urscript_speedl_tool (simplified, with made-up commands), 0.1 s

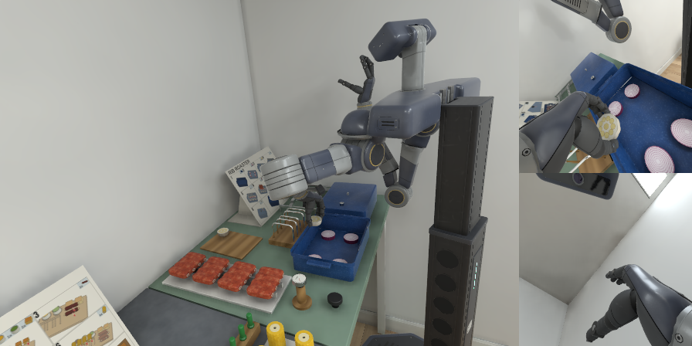R 359 63 1279, -54 -74 40, 66 -67 -34, 96, tips 15 -12 123, 21 106 124, 4 106 125, -13 107 122, -28 104 102. L 133 560 1017, -1 100 0, -66 0 -75, 46, tips 15 -14 124, 24 -74 126, 6 -75 125, -10 -42 56, -22 -42 51. Base. Camera 694, -4 33 94, 99 13 0

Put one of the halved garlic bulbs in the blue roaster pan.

right: speedl(in_tool([0.000, 0.000, 0.000, 0.00, 0.00, 0.00]), a=5)
right: rq_move(0)
right: set_thumb([0.000, 0.000, 0.000])
right: set_index([0.000, 0.000, 0.000])
right: set_middle([0.000, 0.000, 0.000])
right: set_ring([0.000, 0.000, 0.000])
right: set_little([0.000, 0.000, 0.000])
left: speedl(in_tool([0.039, -0.024, 0.108, 0.02, 0.02, 0.12]), a=5)
left: rq_move(173)
left: set_thumb([0.000, 0.000, 0.000])
left: set_index([0.000, 0.000, 0.000])
left: set_middle([0.000, 0.000, 0.000])
left: set_ring([0.000, 0.000, 0.000])
left: set_little([0.000, 0.000, 0.000])
set_base([0.000, 0.000, 0.00])
